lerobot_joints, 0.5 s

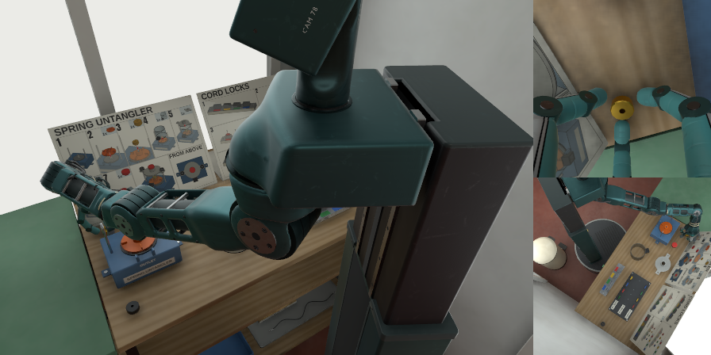R joints 33 59 36 -39 -87 -102, 539 -375 17, 0 0 -100, 36 93 0, 38, tips 0 -27 152, 24 14 152, -24 14 153. Torso joints 550. Base. Camera 107 386 759, -3 -80 -60, -100 4 0
{"j1.pos": 32.6, "j2.pos": 59.3, "j3.pos": 35.5, "j4.pos": -39.1, "j5.pos": -86.5, "j6.pos": -101.9, "grip.pos": 26, "thumb_x.pos": 0.0, "thumb_y.pos": -27.4, "thumb_z.pos": 152.2, "index_x.pos": 23.6, "index_y.pos": 13.6, "index_z.pos": 152.2, "middle_x.pos": -23.9, "middle_y.pos": 13.8, "middle_z.pos": 152.6, "t1.pos": 550.3, "forward.pos": 0.0, "left.pos": 0.0, "turn_left.pos": 0.0}

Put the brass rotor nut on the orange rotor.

{"j1.pos": 32.6, "j2.pos": 59.3, "j3.pos": 35.5, "j4.pos": -39.0, "j5.pos": -86.5, "j6.pos": -101.9, "grip.pos": 15, "thumb_x.pos": 0.0, "thumb_y.pos": -19.6, "thumb_z.pos": 152.1, "index_x.pos": 16.4, "index_y.pos": 9.8, "index_z.pos": 152.2, "middle_x.pos": -14.7, "middle_y.pos": 8.3, "middle_z.pos": 152.6, "t1.pos": 550.3, "forward.pos": -0.2, "left.pos": 0.0, "turn_left.pos": 0.0}
